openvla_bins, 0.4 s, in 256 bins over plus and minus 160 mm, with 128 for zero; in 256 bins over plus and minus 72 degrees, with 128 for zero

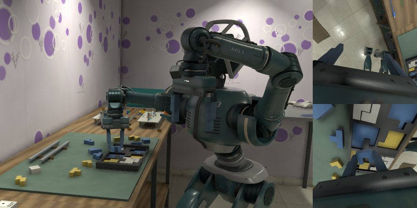R -172 175 1459, 0 100 6, 96 -2 29, 41. L 91 45 898, -3 99 17, -66 -15 74, 110. Base. Camera 499, 3 -99 -17

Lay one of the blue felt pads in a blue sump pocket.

124 125 167 123 166 134 88 128 128 128 128 128 128 255 128 128 128
